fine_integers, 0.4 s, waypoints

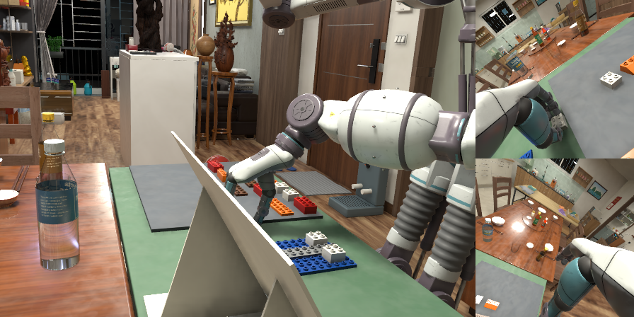R 639 -187 513, 0 0 -100, 100 0 0, 119, tips 21 -14 152, 30 130 154, 6 130 155. L 574 178 28, 2 0 -100, -100 -7 -2, 25, tips 21 -35 153, 34 -80 154, 9 -80 154. Camera 779 1088 398, -19 -95 -25, -98 18 5
63943,-18716,51264,22196,22212,-67,11900,2126,-1356,15191,2996,12957,15361,572,13026,15452,57366,17803,2764,-22844,21372,-224,2522,2127,-3452,15289,3394,-7992,15448,891,-8038,15405

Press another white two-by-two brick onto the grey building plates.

63965,-18724,51279,22194,22213,-64,11900,2125,-1353,15192,2996,12954,15362,572,13023,15453,57351,17856,4477,-22845,21367,-218,168,2495,-6344,14341,3154,-6122,14798,879,-6948,15003
